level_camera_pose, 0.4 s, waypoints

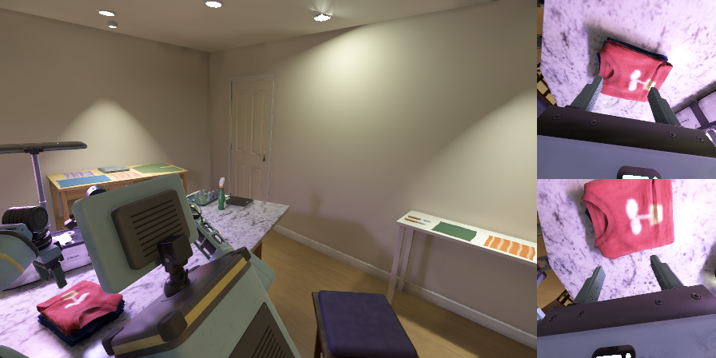R -561 519 845, -4 99 -9, -92 0 40, 74. L -616 519 707, 7 98 17, -92 -1 40, 74. Base. Camera 727, 1 25 97, 100 -5 0
R360630461496599491408500540074 L346630427507598517408499540074 B500500500

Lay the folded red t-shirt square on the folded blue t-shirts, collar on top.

R374626462496600491408500540088 L357626418507598517408500540089
